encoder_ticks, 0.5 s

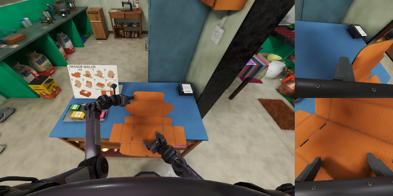R joints -16 21 -38 94 3 -17 9, 402 -23 818, 66 44 -61, 55 -83 0, 100. L joints 17 -5 21 79 -71 -38 28, 612 90 1012, 55 -70 -45, -56 -71 42, 0. Torso joints 871. Base. Head 0 50. Camera 132 0 1578, 64 0 -77, 0 -100 0
1865,2286,1615,3123,2088,1853,2150,100,2246,1987,2284,2951,1242,1616,2368,0,871,0,0,2048,2047,2616

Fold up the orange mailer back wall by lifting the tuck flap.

1869,2287,1619,3114,2072,1848,2163,100,1980,2071,2197,3274,1256,1732,2515,0,870,0,0,2048,2047,2616
